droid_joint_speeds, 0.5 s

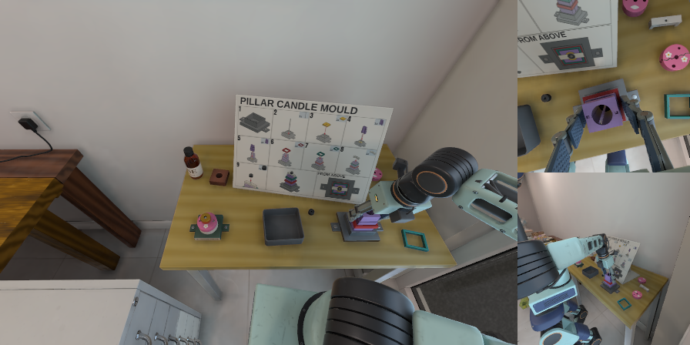R joints 105 72 103 145 -76 71 35, 323 -124 78, 22 3 -97, 13 -99 0, 64. Torso joints 338. Base. Camera -5 146 622, 63 9 -77, 13 -99 0

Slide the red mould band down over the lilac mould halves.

[0.02, 0.00, 0.03, 0.01, 0.01, 0.00, -0.01, 0.44, 0.000, 0.000, 0.000, 0.000]
